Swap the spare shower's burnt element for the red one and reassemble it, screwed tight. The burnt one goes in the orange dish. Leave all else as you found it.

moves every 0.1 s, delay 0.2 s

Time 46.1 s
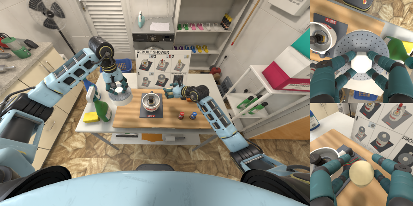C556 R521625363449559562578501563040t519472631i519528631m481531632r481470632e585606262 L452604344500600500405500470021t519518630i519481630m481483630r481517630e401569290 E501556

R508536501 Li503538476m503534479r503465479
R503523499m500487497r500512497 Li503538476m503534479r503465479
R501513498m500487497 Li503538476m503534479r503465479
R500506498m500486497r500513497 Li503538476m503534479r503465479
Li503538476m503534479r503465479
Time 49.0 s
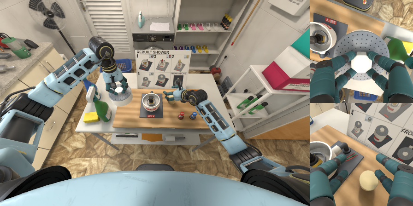C556 R522630363451560564580500561053t519465631i519534631m481535631r481465631e584607260 L452604344500600500405500470021t519518630i519481630m481483630r481517630e401569290 E501556

R447475479499492500500t500504500i500496500m500496500r500504500e476501513 Li503538476m503534479r503465479
R449481480499492500500t500505500i500496500m500495500r500505500e476501512 Li503538476m503534479r503465479
R459492484500494500500t500504499i500494499m500493499r500506499 Li503538476m503534479r503465479
R471503488500495500500t500509498i500487497m500487497r500513497 Li503538476m503534479r503465479
R485514492t500501500i500498500m500498500r500502500 Li503538476m503534479r503465479
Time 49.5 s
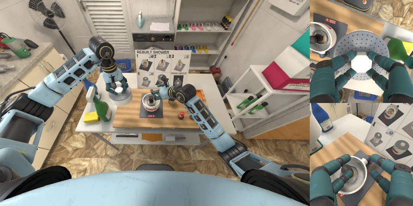C556 R500619355445560558572500569038t519472631i519526631m481526631r481473631e574608265 L452604344500600500405500470021t519518630i519481630m481483630r481517630e402569290 E501556

R494519495t500498501i500505501m500505501r500496501 Li503538476m503534479r503465479
R499522498 Li503538476m503534479r503465479
R501521499 Li503538476m503534479r503465479
R501518499 Li503538476m503534479r503465479
R501513498 Li503538476m503534479r503465479
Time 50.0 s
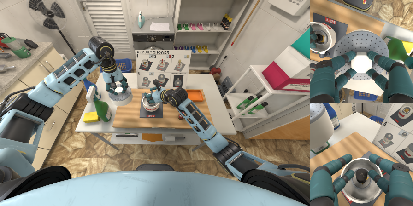C556 R492624352442560555569500572033t519475631i519524631m481524631r481476630e571609264 L452604344500600500405500470021t519518630i519481630m481483630r481517630e402569290 E501556

Lt498478491i503538476m503534479r503465479
Li503538476m503534479r503465478
R501500499 Li503538476m503534479r503465479
Rt500504500i500496500m500496500r500504500 Li503538476m503534479r503465478
Rt500505500 Li503537477m504533480r503466479
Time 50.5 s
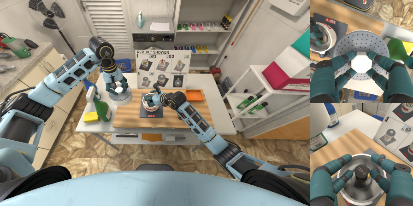C556 R492629352442560555569500572035t519474631i519526631m481526631r481475631e572610263 L452604344500600500405500470021t519519630i519481630m481483630r481517630e402569290 E501556

Rt500510498i500484496m500484496r500515496 Li503537477m504533480r504466479
Rt500504500i500496500m500495500r500504500 Lt498478491i503537477m504533480r504466479
Rt500503501i500497501m500496501r500503501 Li503537477m504533480r504466479
Rt500502501i500499502m500503501r500497501 Li503537477m504533480r504466480
Rt500505498i500491497m500490496r500509497 Li503537477m504533480r504466480
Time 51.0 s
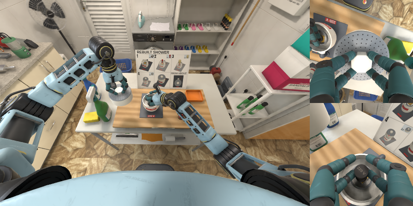C556 R492629352442560555569500572019t519482631i519517630m481519631r481481630e572610263 L452604344500600500405500470021t519519630i519481630m481483630r481517630e402569290 E501556

Rt500515493i500477489m500475488r500524489 Li503537477m504533480r504466479
Rt500520489i500470481m500466481r500533481 Li503537477m504533480r504466479
Rt500514493i500478487m500470484r500530484 Li503537477m504533480r504466479
Rt500507497i500489494m500474487r500526487 Lt498479491i503536477m504533480r504466480
Rt500499500i500499499m500483493r500517493 Li503536478m504533481r504466480
Rt500493503i500508504m500492498r500507498 Li503537477m504533480r504466479
Rt500490504i500513505m500498500r500501500 Li503537477m504533480r504466479
Rt500494502i500509503m500495498r500505498 Li503537477m504533480r504466479
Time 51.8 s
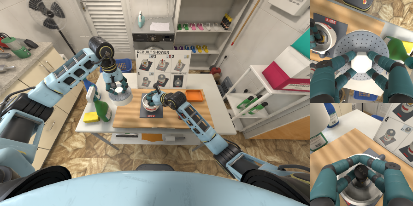C556 R492629352442560555569500572000t519492627i519503625m481516630r481483630e572610263 L452604344500600500405500470021t519519630i519481630m481483630r481517630e402569290 E501556

Rt500505498i500494497m500483493r500516494 Lt499478490i503537477m504533480r503466479
Rt500515493i500480489m500473486r500527487 Li503537477m504533480r503466479
Rt500518490i500474484m500466480r500533481 Li503537477m504533480r503466479
Rt500512494i500482489m500468482r500532482 Li503537477m504533480r503466479
Rt500505498i500492496m500475488r500525488 Li503537477m504533480r503466479
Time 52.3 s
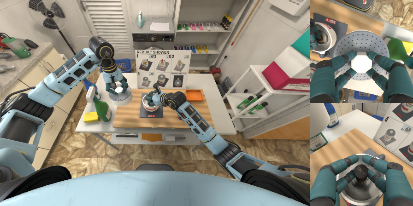C556 R492629352442560555569500572000t519491627i519505625m481517630r481483630e572610263 L452604344500600500405500470021t519519630i519481630m481483630r481517630e402569290 E501556

Rt500498501i500501500m500484493r500516493 Li503537476m504533479r503466478
Rt500492503i500510504m500493498r500506498 Li503537476m504533479r503466478
Rt500490504i500514506m500498500r500501500 Li503537476m504533479r503465478
Rt500494502i500508503m500494498r500505498 Li503537476m504533479r503465478
Rt500507497i500491496m500481492r500518492 Li503537476m504533479r503465478
Rt500518491i500475486m500469483r500531484 Li503537476m504533479r503465478
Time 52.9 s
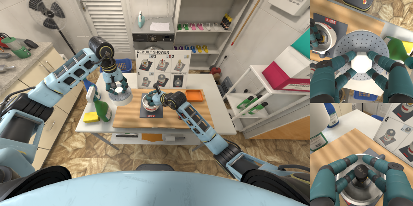C556 R492629352442560555569500572012t519484630i519512628m481518631r481482630e572610263 L452604344500600500405500470021t519519630i519481630m481483629r481517630e402569290 E501556

Rt500521489i500471481m500463477r500536478 Li503537476m504533479r503465478
Rt500513494i500481488m500465479r500534480 Li503537476m504533479r503465478
Rt500507497i500489494m500471485r500528486 Li503537476m504533479r504465478
Rt500501500i500498499m500480491r500520492 Li503537476m504533479r504465478
Rt500494502i500507503m500489496r500510497 Li503537476m504533479r504465478
Rt500489504i500515506m500498500r500501500 Li503537476m504533479r504465478
Ri500514505 Li503537476m504533479r504465478
Rt500501500i500500499m500488496r500512496 Li503537476m504533479r504465478
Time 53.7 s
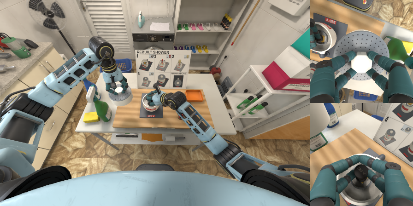C556 R492629352442560555569500572000t519491627i519503624m481516630r481483630e572610263 L452604344500600500405500470021t519519630i519482630m481483629r481517630e402569290 E501556

Rt500514494i500481490m500474487r500526488 Li503537476m504533479r504465478
Rt500523487i500468479m500463476r500537477 Li503537476m504533479r504465478
Rt500518490i500475484m500464477r500536478 Li503537476m504533479r504465478
Rt500509495i500486491m500468481r500532481 Li503537476m504533479r504465478
Rt500503499i500495497m500476488r500524488 Li503537476m504533479r504465478
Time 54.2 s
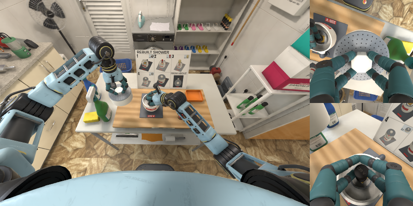C556 R492629352442560555569500572000t519492626i519503623m481516630r481483630e572610263 L452604344500600500405500470021t519519630i519482630m481483629r481517630e402569290 E501556

Rt500496502i500503502m500485494r500515494 Li503537476m504533479r504465478
Rt500490504i500513505m500495498r500505498 Li504537476m504533479r504465478
Rt500489504i500515506m500498499r500501499 Li504537476m504533479r504465478
Rt500495502i500508504m500494498r500506498 Li504537476m504533479r504465478
Rt500509496i500489495m500479491r500520491 Li504537476m504533479r504465478
Rt500521490i500472484m500466481r500533482 Li504537476m504533479r504465478
Rt500522488i500470480m500463476r500537477 Li504537476m504533479r504465478
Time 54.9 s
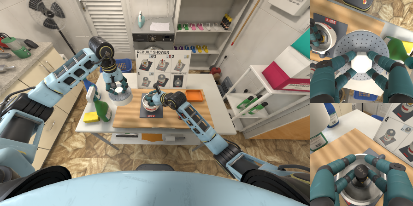C556 R492629352442560555569500572015t519482630i519514628m481518630r481482630e572610263 L452604344500600500405500470021t519519630i519482630m481483629r481517630e402569290 E501556

Rt500513493i500481487m500464477r500536478 Li504537476m504533480r504465478
Rt500507497i500489494m500470484r500530484 Li504537476m504533480r504465478
Rt500501500i500498499m500478490r500521491 Li504537476m504533479r504465478
Rt500495503i500506503m500488496r500512496 Li504537476m504533479r504465478
Rt500489504i500515505m500498499r500502499 Li504537476m504533479r504465478
Rt500489504i500515506r500501500 Li504537476m504533480r504465478
R500498499t500500499i500501501m500487496r500512496 Li504537476m504533480r504465478
Rt500514494i500481491m500474488r500526488 Li504537476m504533480r504465478
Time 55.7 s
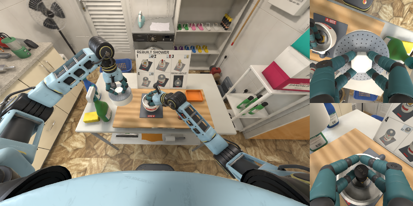C556 R492629352442560555569500572004t519487628i519507626m481517630r481482630e572610263 L452604344500600500405500470021t519519630i519482630m481483629r481517630e402569290 E501556

R500497499t500524488i500467479m500463477r500537477 Li504537476m504533479r504465478
Ri500473482m500463476 Li504537476m504533479r504465478
R500496499t500510495i500485490m500466480r500533480 Li504537476m504533480r504465478
R501495499t500504498i500493496m500474487r500525487 Li504537476m504533480r504465478
R501496498t500498501i500502501m500483493r500517493 Li504537476m504533480r504465478
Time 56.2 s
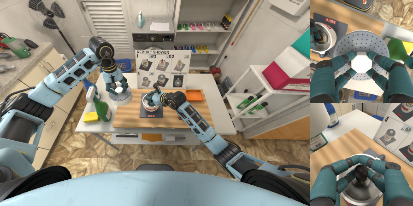C556 R492629352442561555569500572000t519492626i519502623m481516630r481483630e571610263 L452604344500600500405500470021t519519630i519481630m481483629r481517630e402569290 E501556

R501496499t500492504i500511505m500493498r500507498 Li504537476m504533480r504465478
R501496499t500489505i500516506m500498500r500501500 Li504537476m504533480r504465478
R501494499t500494502i500509504m500494498r500506498 Li504537476m504533480r504465478
R501491498t500507497i500491496m500481492r500519492 Li504537476m504533480r504465478
R500485498t500519491i500474486m500469483r500531483e496500503 Li504537476m504533480r504465478
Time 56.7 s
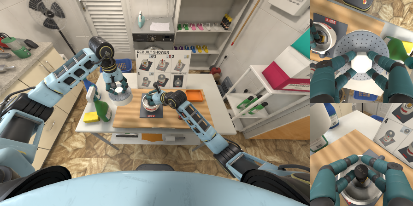C556 R492627352442560555569500572004t519487628i519507626m481517631r481482630e572609264 L452604344500600500405500470021t519519630i519481630m481483629r481517630e402569290 E501556

R500481499t500521488i500470480m500463476r500537477 Li504537476m504533480r504465478
R500481499t500512493i500481487m500465478r500534479 Li504537476m504533480r504465478
R501485499t500506497i500490494m500472484r500528485 Li504537476m504533480r504465478
R501490499t500500501i500499499m500480491r500520491 Li504537476m504533480r504465478
Rt500494503i500508503m500490496r500510496 Li504537476m504533480r504465478
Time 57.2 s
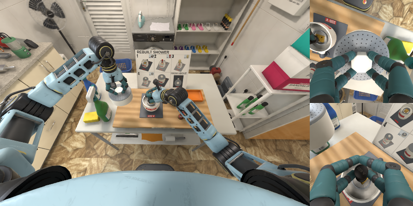C556 R492621352442560555569500572000t519492625i519502623m481516630r481483630e571609265 L452604344500600500405500470021t519519630i519481630m481483629r481517630e402569290 E501556

Rt500489504i500516506m500499499r500501499 Li504537476m504533480r504465478
Rr500502500 Li504537476m504533480r504465478
Rt500501499i500499500m500487495r500513495 Li504537476m504533480r504465478
Rt500515494i500480490m500473487r500527488 Li504537476m504533480r504465478
Rt500524488i500467479m500463477r500537477 Li504537476m504533480r504465478
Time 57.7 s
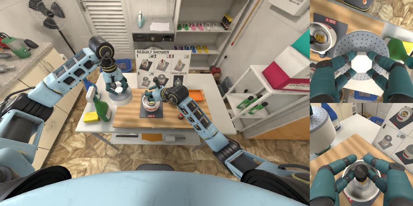C556 R492619352442560555569500572015t519482630i519514628m481518630r481482630e571609265 L452604344500600500405500470021t519519630i519481630m481483629r481517630e402569290 E501556

Rt500518490i500474483m500463477 Li504537476m504533480r504465478
Rt500510495i500485491m500467481r500533481 Li504537476m504533480r504465478
Rt500504499i500494497m500475488r500525488 Li504537476m504533480r504465478
Rt500497501i500502501m500483493r500516493 Li504537476m504533480r504465478
Rt500491504i500511505m500493498r500507498 Li504537476m504533480r504465478
Rt500489504i500516506m500498500r500501500 Li504537476m504533480r504465478
Rt500493503i500511505m500495499r500504499 Li504537476m504533480r504465478
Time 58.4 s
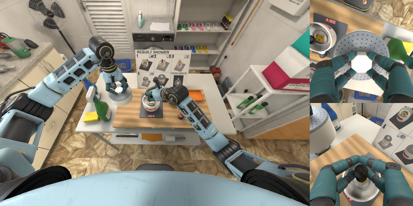C556 R492619352442560555569500572000t519491627i519503624m481516630r481483630e571609265 L452604344500600500405500470021t519519630i519481630m481483629r481517630e402569290 E501556

Rt500507497i500491496m500481492r500519492 Li504537476m504533480r504465478
Rt500520490i500473485m500468482r500532483 Li504537476m504533480r504465478
Rt500523488i500469479m500463476r500537477 Li504537476m504533480r504465478
Rt500513493i500481487m500465478r500535479 Li504537476m504533480r504465478
Rt500507497i500489494m500471484r500529484 Li504537476m504533480r504465478
